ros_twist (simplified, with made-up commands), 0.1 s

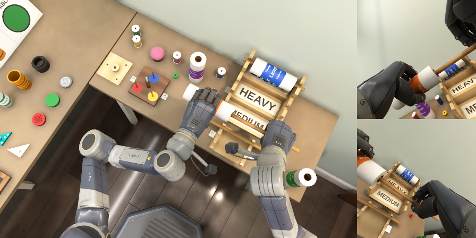R 598 -72 222, 20 -1 -98, 98 4 20, 7, tips 16 37 124, 22 59 125, 4 59 125, -12 59 121, -27 56 109. L 603 112 222, 74 2 -67, -67 2 -74, 43, tips 16 -13 124, 21 -71 125, 4 -71 125, -13 -72 121, -28 -70 110. Base. Camera 316 65 1080, 22 12 -97, 50 -86 0

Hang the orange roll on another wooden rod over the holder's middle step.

right_twist: {linear: {x: 0.002, y: 0.070, z: -0.006}, angular: {x: 0.00, y: 0.00, z: 0.00}}
right_gripper: {position: 0.000}
right_thumb: {thumb_x: 0.000, thumb_y: 0.000, thumb_z: 0.000}
right_index: {index_x: 0.000, index_y: 0.000, index_z: 0.000}
right_middle: {middle_x: 0.000, middle_y: 0.000, middle_z: 0.000}
right_ring: {ring_x: 0.000, ring_y: 0.000, ring_z: 0.000}
right_little: {little_x: 0.000, little_y: 0.000, little_z: 0.000}
left_twist: {linear: {x: 0.000, y: -0.095, z: -0.001}, angular: {x: 0.00, y: 0.00, z: 0.00}}
left_gripper: {position: 0.028}
left_thumb: {thumb_x: 0.000, thumb_y: 0.000, thumb_z: 0.000}
left_index: {index_x: 0.000, index_y: 0.000, index_z: 0.000}
left_middle: {middle_x: 0.000, middle_y: 0.000, middle_z: 0.000}
left_ring: {ring_x: 0.000, ring_y: 0.000, ring_z: 0.000}
left_little: {little_x: 0.000, little_y: 0.000, little_z: 0.000}
cmd_vel: {linear: {x: 0.000, y: 0.000}, angular: {z: 0.00}}
